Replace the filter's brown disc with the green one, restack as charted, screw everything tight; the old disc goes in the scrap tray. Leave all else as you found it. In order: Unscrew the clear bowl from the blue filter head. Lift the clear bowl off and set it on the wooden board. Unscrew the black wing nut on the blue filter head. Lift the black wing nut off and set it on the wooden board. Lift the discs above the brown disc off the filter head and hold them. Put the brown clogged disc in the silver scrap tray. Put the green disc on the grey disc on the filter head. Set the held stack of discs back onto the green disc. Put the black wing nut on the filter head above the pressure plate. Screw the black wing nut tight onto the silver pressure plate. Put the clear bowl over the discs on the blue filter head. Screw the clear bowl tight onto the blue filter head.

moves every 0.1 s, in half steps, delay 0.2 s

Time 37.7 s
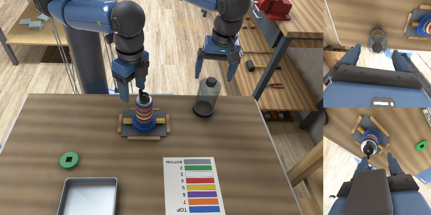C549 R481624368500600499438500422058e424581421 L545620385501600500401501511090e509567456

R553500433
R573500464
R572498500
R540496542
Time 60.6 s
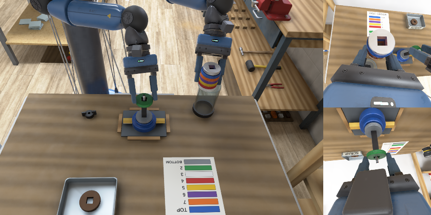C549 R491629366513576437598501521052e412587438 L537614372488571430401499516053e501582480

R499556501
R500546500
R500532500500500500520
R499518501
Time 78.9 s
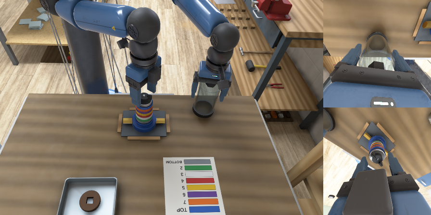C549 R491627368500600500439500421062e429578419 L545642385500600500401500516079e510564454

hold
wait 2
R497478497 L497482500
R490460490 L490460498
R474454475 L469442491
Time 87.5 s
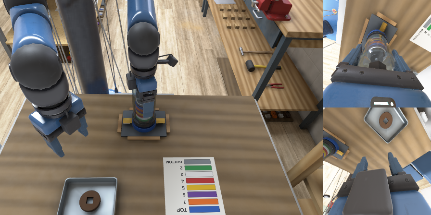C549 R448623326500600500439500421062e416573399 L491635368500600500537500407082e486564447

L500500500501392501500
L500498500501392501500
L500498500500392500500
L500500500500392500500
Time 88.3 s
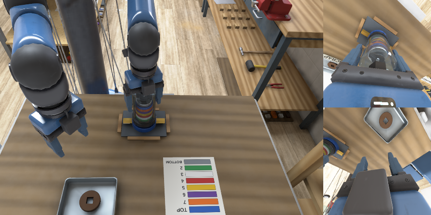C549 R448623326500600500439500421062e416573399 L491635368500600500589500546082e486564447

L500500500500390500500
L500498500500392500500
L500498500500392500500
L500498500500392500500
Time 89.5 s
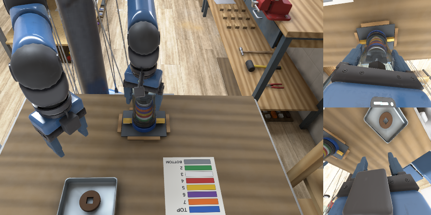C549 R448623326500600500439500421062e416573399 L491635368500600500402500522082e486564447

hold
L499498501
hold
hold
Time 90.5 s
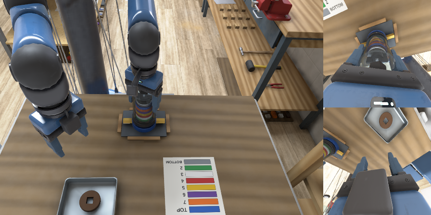C549 R448623326500600500439500421062e416573399 L491635368500600500417500556072e486564447

L499500501500608500500
L497500500500608500500
L497500500500608500500
L497500500500608500500
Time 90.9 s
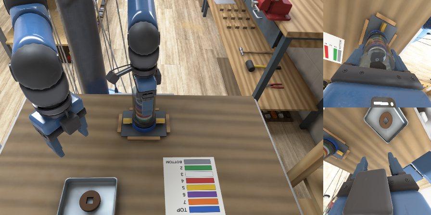C549 R448623326500600500439500421062e416573399 L491635368500600500486500599072e486564447

L499500499500608500500
L499500499500608500500
L499500499500610500500
L499500499500608500500
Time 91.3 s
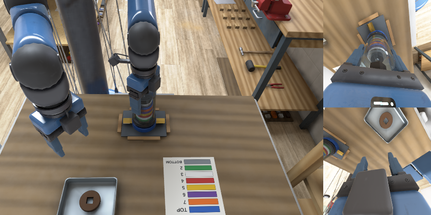C549 R448622326500600500439500421062e416573399 L491635368500600500563500577072e486564447

L497500500500608500500
L497500500500610500500
L497500500500608500500
L497500500500608500500
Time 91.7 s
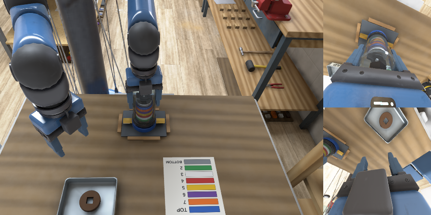C549 R448623326500600500439500421062e416573399 L491635368500600500600500504072e486565447

L497500500500608500500
L497500500500608500500
L497500500500608500500
L497500500500610500500
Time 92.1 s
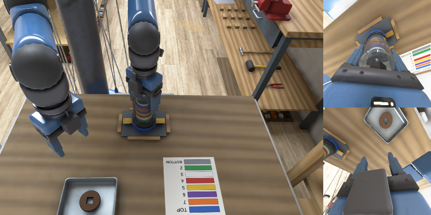C549 R448623326500600500439500421062e416573399 L491635368500600500571500429072e486565447

L497500500500610500500
L497500500500608500500
L497500500500608500500
L497500500500608500500
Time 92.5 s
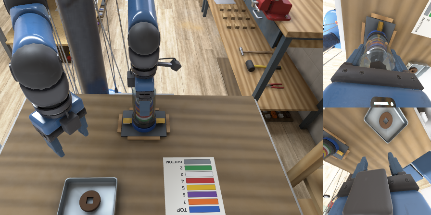C549 R448623326500600500439500421062e416573399 L491635368500600500495500400072e486565447

L497500500500608500500
L497500500500608500500
L497500500500602500510
L497500500500568500500
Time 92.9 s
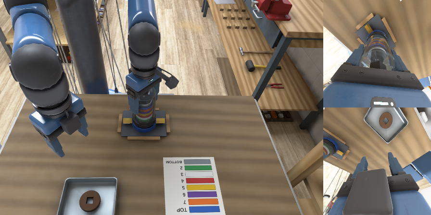C549 R448623326500600500439500421062e416573399 L491635368500600500423500437072e486564447

L497500500500532500500
hold
hold
hold
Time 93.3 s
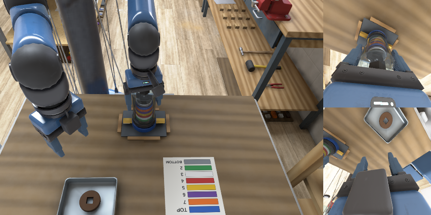C549 R448623326500600500439500421062e416573399 L491635368500600500403500475082e486564447

hold
hold
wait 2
L499500501500454500500
L499500501500408500500
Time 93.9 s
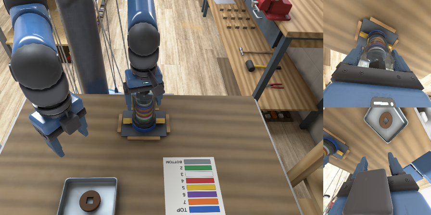C549 R448623326500600500439500421062e416573399 L491635368500600500403500475082e486564447

L501498501500394500500
L501498501500392500500
L500500500500392500500
L500500500500392500500
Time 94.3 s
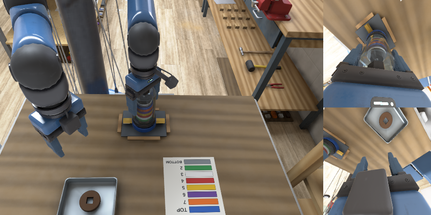C549 R448623326500600500439500421062e416573399 L491635368500600500438500421082e486565447

L500498500500390500500
L499500501500390500500
L499500501500392500500
L500498500500392500500
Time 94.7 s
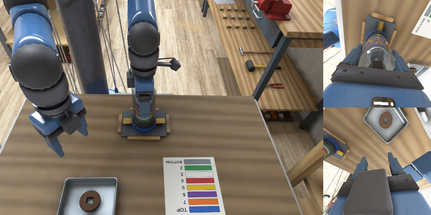C549 R448623326500600500439500421062e416573399 L491635368500600500518500402082e486565447

L500498500500392500500
L500500500500392500500
L500500500501392501500
L500498500501392501500
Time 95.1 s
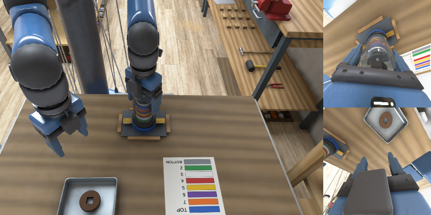C549 R448623326500600500439500421062e416573399 L491635368500600500585500447082e486565447

L500500500500392500500
L499500501500392500500
L500500503500392500500
L501500501500392500500
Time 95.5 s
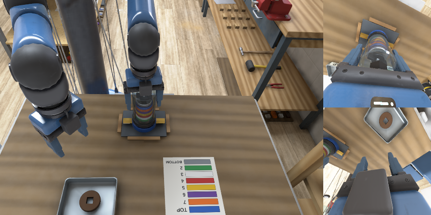C549 R448623326500600500439500421062e416573399 L491635368500600500596500527082e486564447

L500500500500392500500
L500498500500392500500
L500498500500392500500
L500500500500392500500
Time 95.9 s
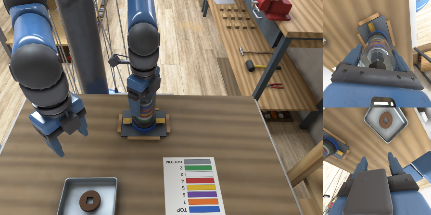C549 R448623326500600500439500421062e416573399 L491635368500600500545500589082e486564447

L499500501500390500500
L499498501500392500500
L500500500500392500500
L500500500500392500500
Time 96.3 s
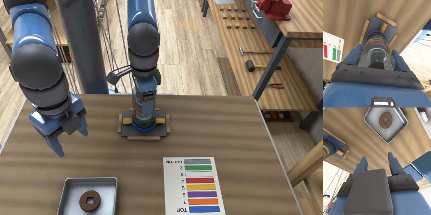C549 R448623326500600500439500421062e416573399 L491635368500600500464500593082e486564447

L500498500500392500500
L500498500500398500480
L500500500500432500500
L499500501500470500500
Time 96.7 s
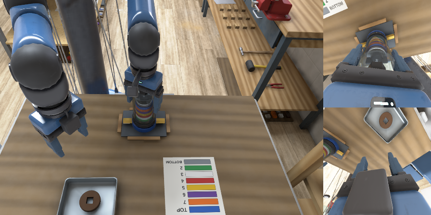C549 R448623326500600500439500421062e416573399 L491635368500600500407500537082e486564447

L499500501500490500500
hold
hold
hold
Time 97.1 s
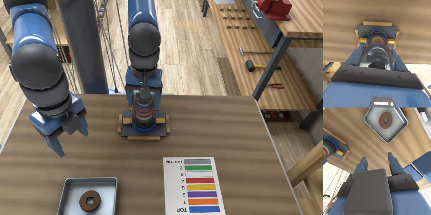C549 R448623326500600500439500421062e416573399 L491635368500600500401500514072e486564447

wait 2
L499500501500546500500
L497500500500594500500
L497500500500608500500
L497500500500608500500
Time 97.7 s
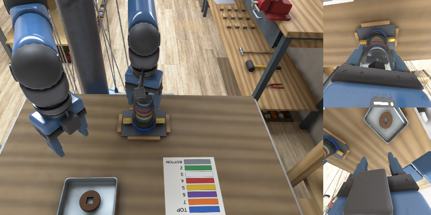C549 R448623326500600500439500421062e416573399 L491635368500600500407500537072e486564447

L497500500500610500500
L497500500500610500500
L497500500500610500500
L497500500500608500500
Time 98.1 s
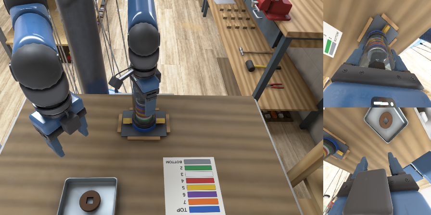C549 R448623326500600500439500421062e416573399 L491635368500600500465500594072e486564447

L497500500500608500500
L497500500500610500500
L497500500500610500500
L497500500500608500500
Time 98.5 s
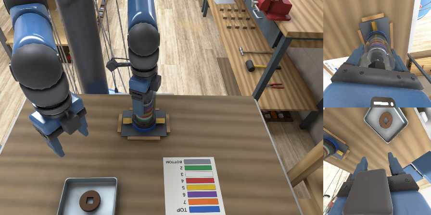C549 R448623326500600500439500421062e416573399 L491636368500600500546500589072e486564447

L497500500500608500500
L497500500500610500500
L497500500500610500500
L497500500500608500500
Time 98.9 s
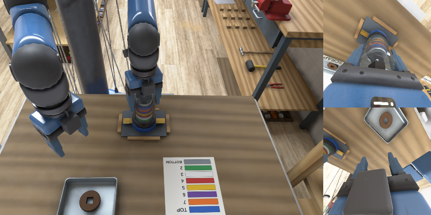C549 R448623326500600500439500421062e416573399 L491636368500600500597500526072e486564447

L497500500500608500500
L497500500500610500500
L497500500500610500500
L497500500500610500500
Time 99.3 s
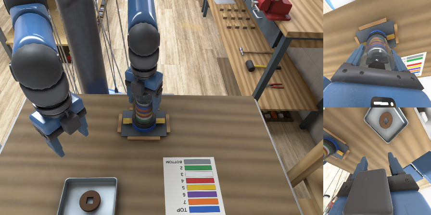C549 R448623326500600500439500421062e416573399 L491636368500600500584500446072e486565447

L497500500500608500500
L497500500500608500500
L497500500500610500500
L497500500500610500500
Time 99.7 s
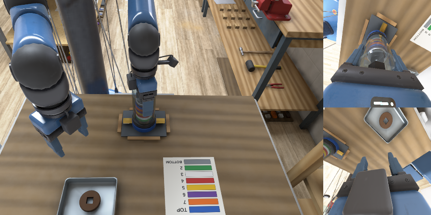C549 R448623326500600500439500421062e416573399 L491636368500600500516500401072e486565447

L497500500500610500500
L497500500500608500500
L497500500500608500500
L497500500500602500510
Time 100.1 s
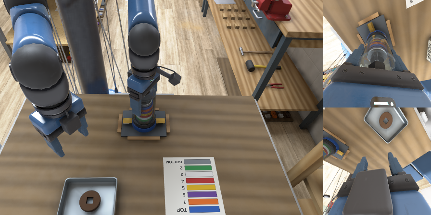C549 R448623326500600500439500421062e416573399 L491636368500600500437500422072e486564447

L497500500500568500500
L497500500500532500500
L497500500500512500500
hold
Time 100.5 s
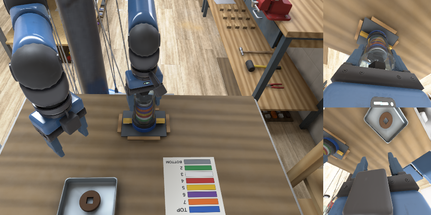C549 R448623326500600500439500421062e416573399 L491636368500600500404500472072e486564447

hold
hold
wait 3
L499500501500454500500
L499500501500408500500
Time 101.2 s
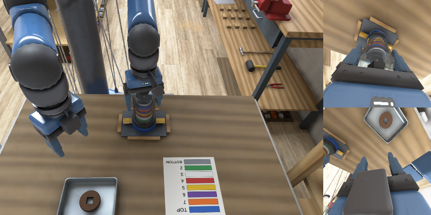C549 R448623326500600500439500421062e416573399 L491636368500600500403500475082e486564447

L500500500500392500500
L501498501500392500500
L501498501500392500500
L500500500500392500500
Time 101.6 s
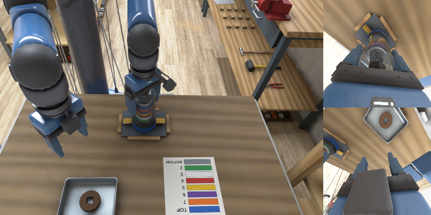C549 R448623326500600500439500421062e416573399 L491636368500600500431500428082e486564447

L500500500501392499500
L499500501500398500480
L499500501500432500500
L500500500500470500500
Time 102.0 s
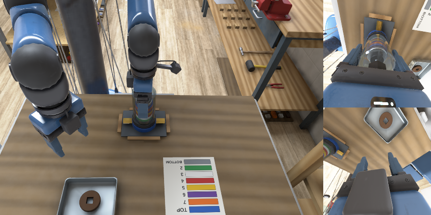C549 R448623326500600500439500421062e416573399 L491636368500600500507500400082e486564447

L500498500500490500500
hold
hold
hold
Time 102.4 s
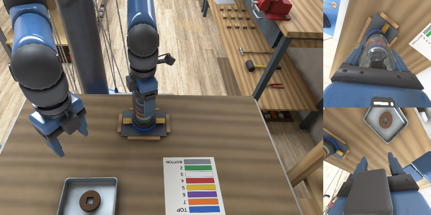C549 R448623326500600500439500421062e416573399 L491636368500600500539500408073e486564447

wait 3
L501498501
hold
hold
L501498501500544500500
L501498501500588500500
L501498501500600500500
L501498501500600500500
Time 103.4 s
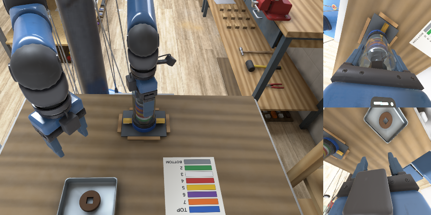C549 R448623326500600500439500421062e416573399 L491636368500600500526500403073e486564447

L501498501500602500500
L500500500500598500500
L500498500500572500500
L500498500500548500500
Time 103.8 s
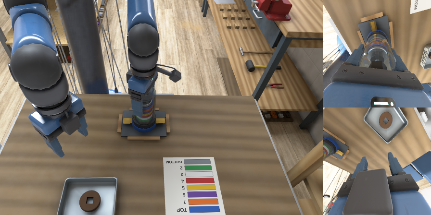C549 R448623326500600500439500421062e416573399 L491636369500600500459500409073e486565448

L500498500500538500500
L500498500500534500500
L500498500500522500500
hold
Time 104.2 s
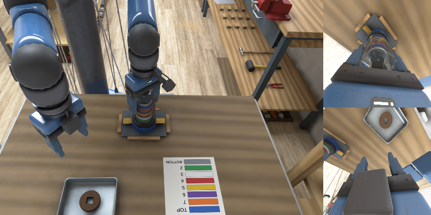C549 R448623326500600500439500421062e416573399 L491636369500600500419500441073e486565448

L500500500500500500500
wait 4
L500500500500500500521
hold
hold
hold
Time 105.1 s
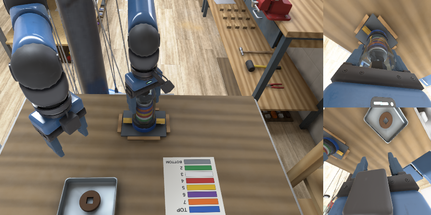C549 R448623326500600500439500421062e416573399 L491636369500600500417500445073e486565447

hold
hold
L499498501
hold
L499496501
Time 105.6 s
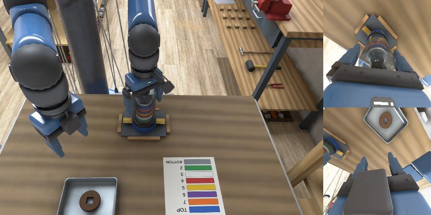C549 R448623326500600500439500421062e416573399 L491636369500600500417500445094e486565447

L501480501
L500458500
L500434500
L501420501
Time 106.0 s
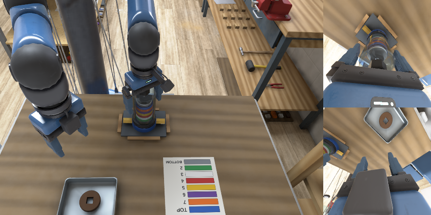C549 R448623326500600500439500421062e416573399 L491634369500600500417500445094e486565448

L507422502
L517436503
L537460507
L559482510
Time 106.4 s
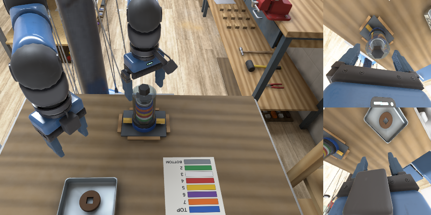C549 R448623326500600500439500421062e416573399 L492618369500600500417500445094e486566449

L580490515
L597490518
L601490520
L597490518
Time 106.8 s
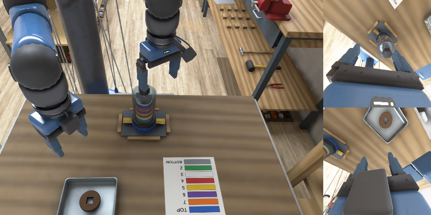C549 R448623326500600500439500421062e416573399 L504612371500600500417500445094e491566449

L576490513
L552492508
L525498506
L506500503
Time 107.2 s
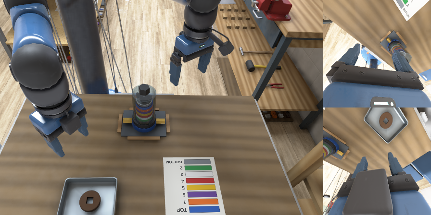C549 R448623326500600500439500421062e416573399 L524610375499600500417500445094e501565450

hold
hold
hold
hold
